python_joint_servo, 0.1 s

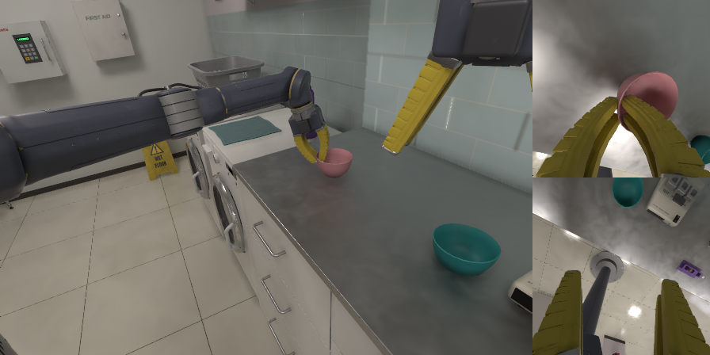R joints 116 35 -96 110 -103 112 -147, 507 -146 1226, 0 0 -100, 7 -100 0, 110. L joints 79 24 -72 37 -123 95 -169, 826 303 968, 14 -24 -96, 48 -83 28, 2. Camera 191 -212 1379, 55 68 -49, 74 -67 -10
right.servo_j([2.030, 0.616, -1.671, 1.916, -1.802, 1.957, -2.562])
right.gripper.move(0.110)
left.servo_j([1.380, 0.427, -1.255, 0.645, -2.150, 1.663, -2.951])
left.gripper.move(0.002)

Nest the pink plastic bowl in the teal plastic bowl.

right.servo_j([2.030, 0.616, -1.671, 1.916, -1.802, 1.957, -2.561])
left.servo_j([1.404, 0.444, -1.262, 0.794, -2.172, 1.714, -2.866])
left.gripper.move(0.000)
